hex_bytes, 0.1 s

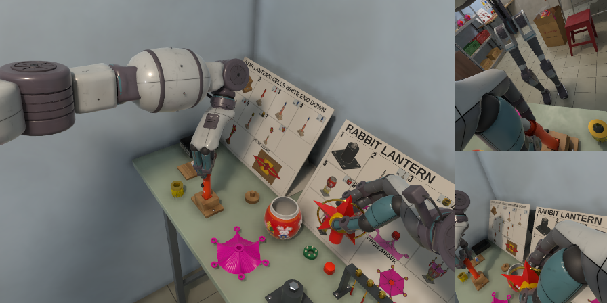R 218 499 457, -63 71 33, 46 0 89, 28, tips 22 32 153, 30 80 154, 6 80 154. L -56 629 737, -1 100 0, 30 0 95, 11, tips 19 -34 153, 24 -75 154, 9 -55 91. Base. Camera 770, 0 61 79, 100 0 0

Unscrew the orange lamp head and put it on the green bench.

800800800800800800E498008008008008008008008008007FE7F98067FB7FF5ADFFF80C7E87FC8088137FB8007FA7E4800800800
